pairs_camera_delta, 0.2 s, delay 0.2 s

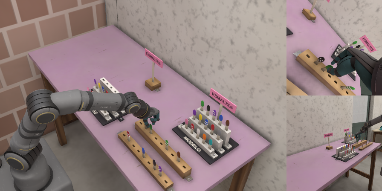R 32 119 1310, 0 75 66, 81 -39 45, 6, tips 13 26 104, 13 53 106, 5 36 62. Base. Camera 1046, 0 -75 -66

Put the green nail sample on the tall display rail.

position x=+0 y=+10 z=+9 rotation rx=+0.0 ry=-0.5 rz=-0.3 grip=-6 thumb thumb_x=-1 thumb_y=+8 thumb_z=+0 index index_x=+1 index_y=-10 index_z=+0 middle middle_x=+0 middle_y=+0 middle_z=+0 | base forward=+0 left=+0 turn_left=+0.0
